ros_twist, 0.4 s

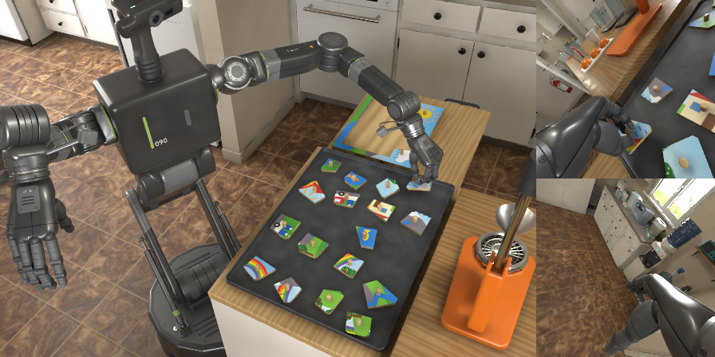R 531 -349 460, 0 0 -100, 92 -39 0, 96, tips 15 -12 123, 21 106 124, 4 106 125, -13 107 122, -28 104 102. L 461 578 65, 0 0 -100, -100 -9 0, 5, tips 16 -35 124, 24 -55 125, 6 -55 125, -10 -40 63, -21 -40 57. Base. Camera 1195 -278 1102, -66 32 -68, 51 86 -8

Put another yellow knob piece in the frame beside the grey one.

right_twist: {linear: {x: -0.001, y: 0.000, z: 0.001}, angular: {x: 0.00, y: 0.00, z: 0.00}}
right_gripper: {position: 0.096}
right_thumb: {thumb_x: 0.000, thumb_y: 0.000, thumb_z: 0.000}
right_index: {index_x: 0.000, index_y: 0.000, index_z: 0.000}
right_middle: {middle_x: 0.000, middle_y: 0.000, middle_z: 0.000}
right_ring: {ring_x: 0.000, ring_y: 0.000, ring_z: 0.000}
right_little: {little_x: 0.000, little_y: 0.000, little_z: 0.000}
left_twist: {linear: {x: -0.209, y: 0.137, z: 0.015}, angular: {x: 0.00, y: 0.00, z: 0.01}}
left_gripper: {position: 0.000}
left_thumb: {thumb_x: -0.003, thumb_y: -0.001, thumb_z: 0.001}
left_index: {index_x: -0.003, index_y: 0.001, index_z: -0.002}
left_middle: {middle_x: 0.000, middle_y: 0.000, middle_z: 0.000}
left_ring: {ring_x: 0.000, ring_y: -0.001, ring_z: -0.004}
left_little: {little_x: -0.001, little_y: -0.003, little_z: -0.004}
cmd_vel: {linear: {x: 0.000, y: 0.000}, angular: {z: 0.000}}
